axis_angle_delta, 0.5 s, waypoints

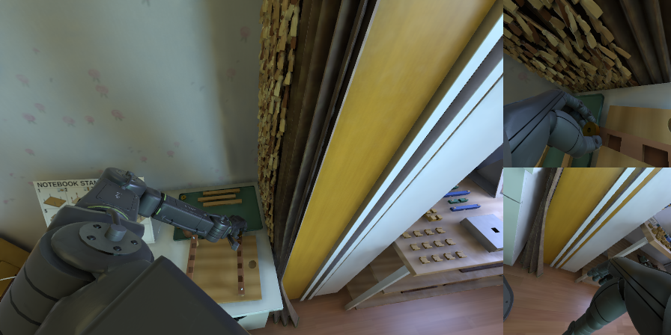R 222 -260 734, -9 -3 -100, 95 29 -10, 81, tips 13 -10 103, 18 89 104, 3 90 105, -11 90 102, -24 88 86. L 404 313 838, 0 1 -100, -100 3 0, 16, tips 14 -23 104, 20 -52 105, 5 -53 104, -8 -34 50, -18 -33 45. Base. Head 35 45. Camera 117 48 1597, 58 41 -70, 58 -81 0

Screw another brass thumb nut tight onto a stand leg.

right position: 0.0 0.0 0.0
left position: 0.0 0.1 0.0; rotation: 0.00 0.01 -1.00 54.7; gripper: 0.2; thumb: -0.2 -1.7 -0.6; index: -0.1 0.6 -0.3; middle: 0.0 0.7 -0.3; ring: 0.0 -0.1 -0.3; little: 0.0 -0.1 -0.2
base: 0.0 0.0 0.0
head: -0.1 0.0
